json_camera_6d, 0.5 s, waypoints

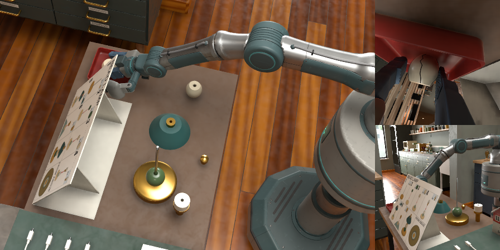R -285 -178 1729, -78 7 63, -31 82 -48, 65. Base. Camera 2241, 8 -48 -88
{"arm": {"position": [-0.285, -0.178, 1.729], "rotation": [0.550, 0.562, 0.618, -0.306, 0.824, -0.477], "gripper": 0.065}, "base": [0.000, 0.000, 0.000]}

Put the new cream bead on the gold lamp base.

{"arm": {"position": [-0.153, -0.178, 1.644], "rotation": [0.549, 0.561, 0.619, -0.307, 0.824, -0.476], "gripper": 0.065}, "base": [0.000, 0.000, 0.000]}
